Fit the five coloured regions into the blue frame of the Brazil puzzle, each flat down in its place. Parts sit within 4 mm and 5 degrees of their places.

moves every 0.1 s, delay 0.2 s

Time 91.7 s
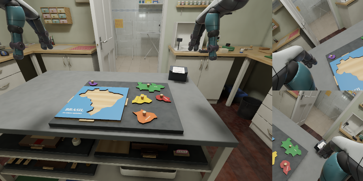C529 R559521366500600501496499600119t521486652i530630654m506630655e645523284 L416519358500600500504500400119t522514652i530370654m506370654e344525266

hold
L503501502500502500500t500497501i500503501m500504500
L508504504500504500500t500493501i500507501m500507500
L517509509500508500500t500490501i500510501m500510500
L527513515500513500500t500490500i500510500m500510500
L537518520500518500500t500490500i500509500m500511500
L543521523500521500500t500490500i500510500m500511500e516508525
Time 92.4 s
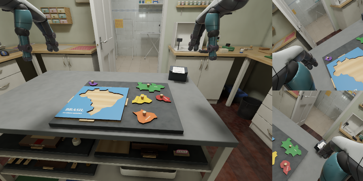C529 R559521366500600501496499600119t521486652i530630654m506630655e645523285 L423522362500600500492500400102t522503653i530382655m506380654e347526270

L545523525500523500500t500489500i500510500m500511500e518508526
L546522525500523499500t500489500i500510500m500511500
L546523525500523499500t500489500i500510500m500511500
L546524525501523499500t500489500i500511500m500511500
L546523526501523499500t500490500i500511500m500510500
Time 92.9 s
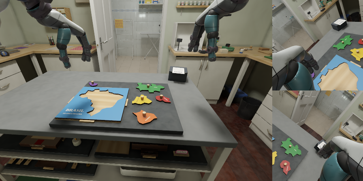C529 R559522366501600500496500600119t521486652i530630654m506630655e645524285 L447535375499600499452499412068t522487653i530398655m506398654e358533286

L546523525500523499500t500491500i500511500m500510500e532512531
L547522524500523499500t500491500i500507500m500511500e535511531
L547522525501523499500t500491500i500506500m500505500e538511531
L546523525501523500500t500497500i500505500m500504500
L546522525501523500500t500497500
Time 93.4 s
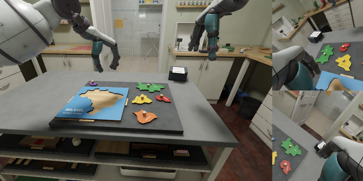C529 R559521366500600501496499600119t521486652i530630654m506630655e645523284 L473546388500600499419499441038t522472653i530412655m506414655e377538303

L546522525501522499500t500498499i500503499
L546523525500522500500t500490498i500507498m500504499
L546524525500523500500t500501500i501500500m500501500e560503525
L547525525501523500500t500497500i500502500m500501500e564500522
L543527523501521500500t500503501i500496501m500498500e564500518
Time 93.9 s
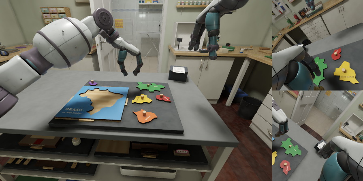C529 R559521366501600501496500600119t521486652i530630654m506630655e645523284 L498558401500600499402500481026t522465652i530420654m506417654e407543319

L539527520501519500500
L529523516501514500500m500499500
L519515510501509501500
L508508505501505501500
L503502501
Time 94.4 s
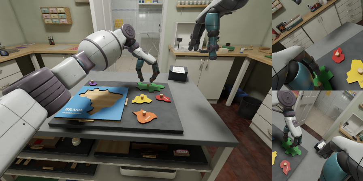C529 R559521366500600500496500600119t521486652i530630654m506630655e645523284 L516572411500600499401500512031t522468653i530416655m506416654e437542325

hold
hold
L500501501
L499505500
L499510500501500500500
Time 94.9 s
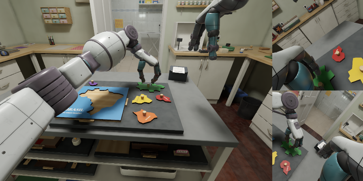C529 R559521366500600501496499600119t521486652i530630654m506630655e645523284 L517572411500600500401500514032t522468653i530416655m506416654e439542325

L498513500
L499513500
L499510500
L500506500
L500503500
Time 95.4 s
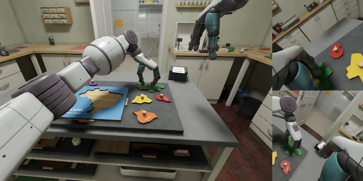C529 R559521366500600501496500600119t521486652i530630654m506630655e645523284 L516578411500600500401500514032t522468653i530416655m506416654e437546325

hold
hold
Lt500495501i500503501m500503501
Li501507499m500507498
Lt500494500
Lt501492499i500507498m500507497
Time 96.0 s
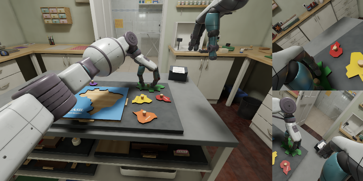C529 R559521366500600501496499600119t521486652i530630654m506630655e645523284 L516579411500600500401500514025t522465654i530419655m506419654e437547325

Lt501491499i500507498m500506498
Lt501492499i500506498m500506498
Lt501492499i500506498m500505498
Lt501492498i500505499m500505498
Lt500490498i500504499m500505498
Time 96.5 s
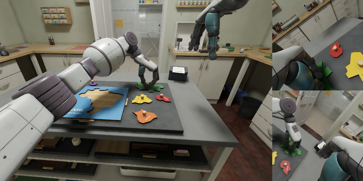C529 R559521366500600501496499600119t521486652i530630654m506630655e645523284 L516579411500600500401500514005t523454653i531429652m506428651e437547325

Lt500489497i499504499m500506498
Lt499489496i499505498m501506497
Lt499488496
Lt499488496i499506498
L500496500t499487495m500504498
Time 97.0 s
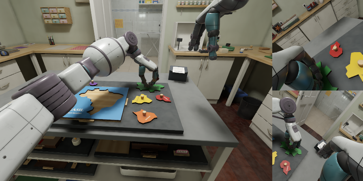C529 R559521366500600501496499600119t521486652i530630654m506630655e645523284 L516579411500600500401500514001t524452653i530432651m506428651e437547325

L500491500500499500500
L497483499500496500500
L493477498500490500500e480490498
L485476496500481500500
L479481494500472499500
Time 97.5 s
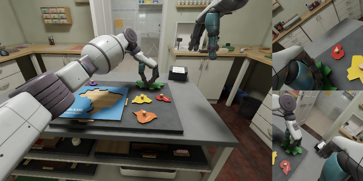C529 R559521366500600500496500600119t521486652i530630654m506630655e645523284 L515573411499600500400499506001t523451652i530432652m505427651e433544325

L472490493500464499500
L470495493500459499500e437501482
L469497492500458499500e443495481
L470498491500458499500e452493481
L470500491500457499500e463492484
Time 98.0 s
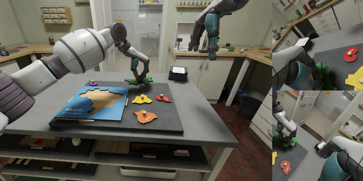C529 R559521366500600501496500600119t521486652i530630654m506630655e645523284 L501567408499600500418499443001t523451652i530432652m505427651e404543317

L470500492500457500500e470489485
L470500492500458500500
L470500492500458500500
L469500493500457501500
L470499493500457501500e502488501
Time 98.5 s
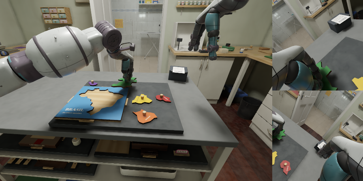C529 R559521366500600501496499600119t521486652i530630654m506630655e645523284 L484567403501600500484500401001t523451652i530432652m505427651e389539310

L470500493499457502500e505488502
L470500492499457502500e510491505
L470500492499457502500e514488507
L470500493498457502500e512472504
L470499493498458502500e513456502
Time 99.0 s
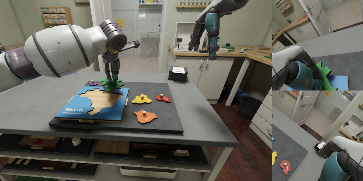C529 R559521366500600500496500600119t521486652i530630654m506630655e645523284 L467567399501600501560500420001t523451652i530432652m505427651e390534311

Re499500500 L470499492499458502500e514453500
L473500493499461501500e515458499
L476502494498467501500e514466499
L483506496498476501500e514476501
L490510498498485501500e510484500
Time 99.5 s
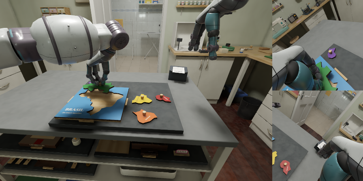C529 R559521366500600501496499600119t521486652i530630654m506630655e645523284 L452568395501600501598499480001t523451652i530432652m505427651e396514311

L496511499499493501500e506491500
L499509500e504494500
L500507500e505494501
L500504500e502494499
Le500495498
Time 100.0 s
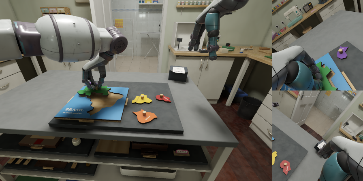C529 R559521366500600500496500600119t521486652i530630654m506630655e645523284 L449573395500600500600500494001t523451652i530432652m505427651e399508311

hold
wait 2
L501500501
L502500502499500501500e508494502
L503501502499500502500e512489502
L503500502499500503500e511490501
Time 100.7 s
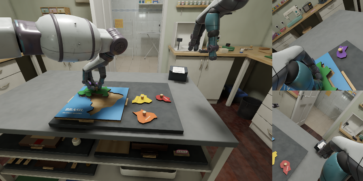C529 R559521366500600501496499600119t521486652i530630654m506630655e645523284 L450573395500600500600500494001t523451652i530432652m505427651e401506311

L501502502e509494502
L501504501e504498501
L500505500
L499505500
L500505500
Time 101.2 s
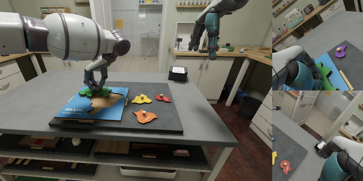C529 R559521366500600501496499600119t521486652i530630654m506630655e645523284 L451575396497600498600503494001t523451652i530432652m505427651e404504312

L500505500
L500504500
L500503500
hold
hold
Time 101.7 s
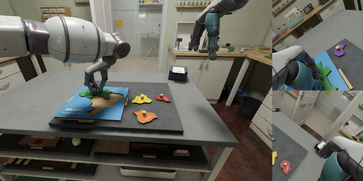C529 R559521366500600501496499600119t521486652i530630654m506630655e645523284 L450577396497600498600503494001t523451652i530432652m505427651e404505312

Lt500490496i500504498m500504498
Lt500496499i500502500m500502500
Lt500501500i500499500m500499500
hold
L500500500t500501500i500499500m500499500
Li500499500m500499500
L500498500t500502500i500497500m500497500
L500496500t500509500i500490501m500492501
L500492500t499515500i500484502m501487502
L501488500i500488502m501490502
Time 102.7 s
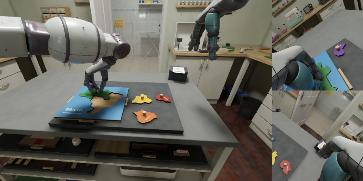C529 R559521366500600501496500600119t521486652i530630654m506630655e645523284 L450577396497600498600503494007t523454653i530429652m505423651e404505312

L506483498500503500500m501496502
L513481496500508500500t500503501i500500501
L524485493500516500500t500501501m500502501e503485496
L535491490499523500500m500502500
L545496487499529499500m500503500
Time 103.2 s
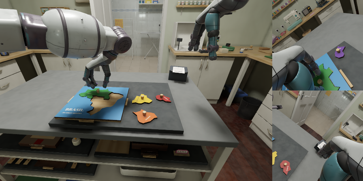C529 R559521366500600500496500600119t521486652i530630654m506630655e645523284 L454569395497600499599503485034t522468653i530415654m506413654e404500310

L550499486500532498500m500502500e500493497
L552501486500534498500e501494498
L552501485500535498500e501496499
L553502485500534498500
L552504486500533498500
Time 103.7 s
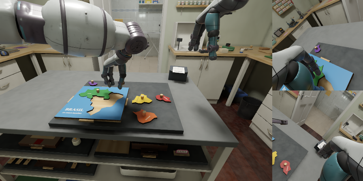C529 R559521366500600500496500600119t521486652i530630654m506630655e645523284 L480568388497600499575502433032t522468654i530416655m506416655e406496309

L547508487500531498500e502506503
L541510489500527497500e499506502
L529509492500519497500
L517507495500511498500
L508504498500505498500
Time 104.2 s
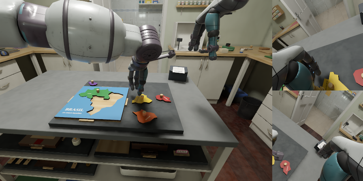C529 R559521366500600500496500600119t521486652i530630654m506630655e645523284 L505571381498600500528501404032t522468654i530416655m506416655e407498311

hold
hold
hold
L500505500
L501510500
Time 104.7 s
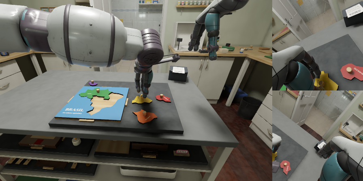C529 R559521366500600501496499600119t521486652i530630654m506630655e645523284 L508572380500600500521500402032t522468654i530416655m506416655e407500311

L501513500
L500513500
L500510500
L500506500e501499500
Le502498500
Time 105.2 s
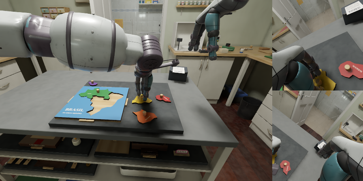C529 R559521366500600501496500600119t521486652i530630654m506630655e645523284 L508578380500600500522500402032t522468654i530416655m506416655e407503312

hold
hold
hold
Lt500494500i500503500m500503501
Lt500493500i501506499m500507498
Lt500493500i501507499
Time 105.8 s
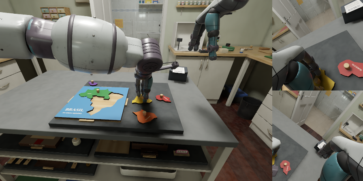C529 R559521366500600501496499600119t521486652i530630654m506630655e645523284 L508579380500600500522500402030t522467654i530417655m506416655e407503312

Lt500492499i501507498m500507497
Lt501492499i500506498m500506497
Lt501492499i500506499m500506498
Lt501493499i500504499m500505498
Lt501493499i500505499m500505499
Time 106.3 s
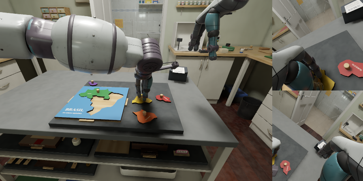C529 R559521366500600501496499600119t521486652i530630654m506630655e645523284 L508579380500600500522500402007t522455653i531427652m506427651e407503312

Lt501492498i499505498m500505498
Lt500490497i499505498m500505497
Lt500489497i499506498m501506497
Lm501506497
hold
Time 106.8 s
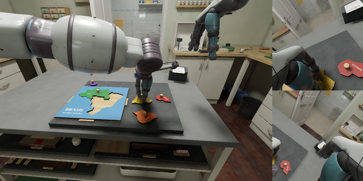C529 R559521366500600501496499600119t521486652i530630654m506630655e645523284 L508579380500600500522500402002t523452653i530429652m506430650e407503312

L500497500m500504498
L499492500500501500500
L494483500500504500500
L488476499500509500500
L477476497500517500500e465494482
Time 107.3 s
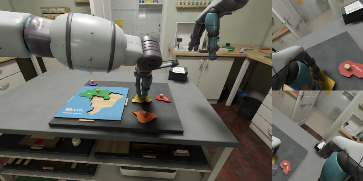C529 R559521366500600500496500600119t521486652i530630654m506630655e645523284 L507575380500600500519500402002t523452653i530429652m506430650e405501311

L466482496499525500500e450500475
L457489496499531500500e440511470
L453494496499534499500e439521468
L453498497499534499500e445525469
L456499497499533499500e453526471
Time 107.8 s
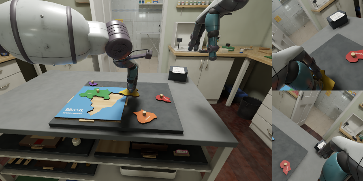C529 R559521366500600501496499600119t521486652i530630654m506630655e645523284 L489566378499600500472500404002t523452653i530429652m506430650e380504298

L458500496499532499500e462526475
L460500496499531499500e470528480
L460501497499530499500e476536486
L460504497499529499500e481537489
L462505498499527499500
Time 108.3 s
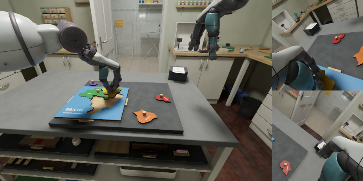C529 R559521366500600501496499600119t521486652i530630654m506630655e645523284 L466566376499600501423500436002t523452653i530429652m506430650e361519286

L472509498498521500500
L484511499498513500500
L494512499499506500500
L498511500
L500509500499500501500
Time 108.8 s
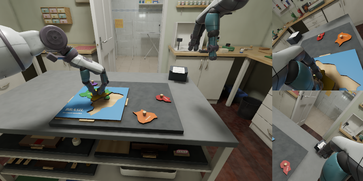C529 R559521366500600501496499600119t521486652i530630654m506630655e645523284 L454571375500600500407500464002t523452653i530429652m506430650e356529284

L500505500
L500502500
hold
hold
hold
L500501500500501501500
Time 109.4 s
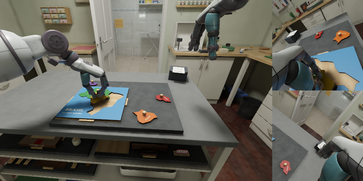C529 R559521366500600501496499600119t521486652i530630654m506630655e645523284 L454573375499600499407499464002t523452653i530429652m506430650e357530284

L499501500499501502500
L499503500499500502500
L499504500
L500505500
L500505500e501498501
L500506500
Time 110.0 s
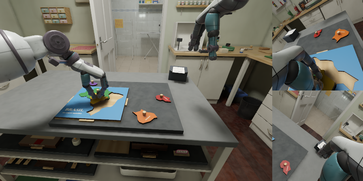C529 R559521366500600501496499600119t521486652i530630654m506630655e645523284 L453575375497600498407497464002t523452653i530429652m506430650e357531285

L500505500
L500505499
hold
L500501500
hold
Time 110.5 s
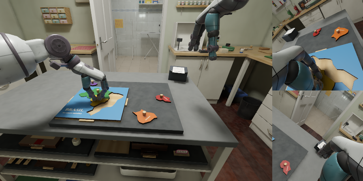C529 R559521366500600501496500600119t521486652i530630654m506630655e645523284 L453577375497600498407497465002t523452653i530429652m506430650e357531284

hold
Lt500494498i500503499m500502499
Lt500499500i500501500m500501500
Lt500501500i500499500m500499500
hold
L500500500t500501500i500499500m500499500
Li500498500m500498500
L500498500t500505500i500495500m500495500
L500496500t499513499i500487501m500487502
L500492500t499514500i500487502m500486503
L500488501t499509500i499491502m500491503
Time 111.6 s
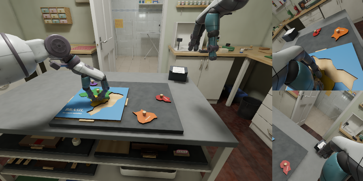C529 R559521366500600501496500600119t521486652i530630654m506630655e645523284 L453577375497600499407497464017t522459653i531422653m505422651e357530284

L497483506i499498501m500497502
L494481513m500501501
L489485526i500502500e511493511
L484492538500499500500i500502500m500502500e515495515
L479497548500499499500e519500519
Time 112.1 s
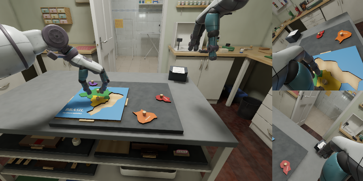C529 R559521366500600501496499600119t521486652i530630654m506630655e645523285 L450569381497600499407497465034t522468653i530414654m505414654e360528287

L476501554501499499500e524504524
L475503556e530504528
L476504555502499500500e533504529
L478507550e534503526
L481511543502499500500e533504524
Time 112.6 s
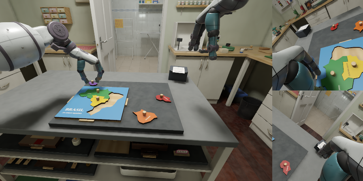C529 R559521366500600501496499600119t521486652i530630654m506630655e645523284 L438568409500600499407499463032t522468653i530416654m505416654e374529300

L487509531
L492508518
L496503509
hold
hold
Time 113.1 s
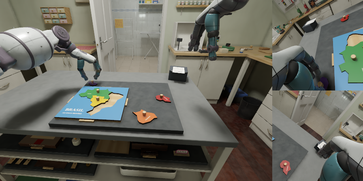C529 R559521366500600500496500600119t521486652i530630654m506630655e645523284 L432573424500600500407500462032t522468653i530416654m505416654e387531309

hold
L500505499
L499510499
L499513500
L500513500
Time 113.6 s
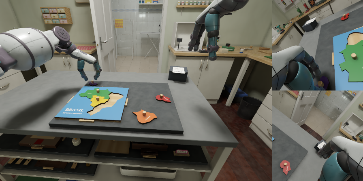C529 R559521366500600501496499600119t521486652i530630654m506630655e645523284 L431575423500600500407500462032t522468653i530416654m505416654e386532309

L500510500
L500506500
hold
L500501500
hold
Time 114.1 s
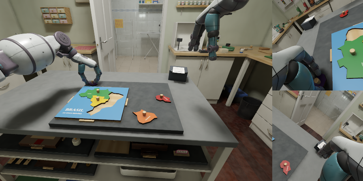C529 R559521366500600501496499600119t521486652i530630654m506630655e645523284 L432579423500600500407500462032t522468653i530416654m505416654e386535309

hold
Lt500494500i500503500m500503500
Li501506499m500506498
Lt500494500i501506499m500507498
Lt500493500i501506499m500506498
Lt501493500i500505499m500506498
Lt501493499i500505499m500505498
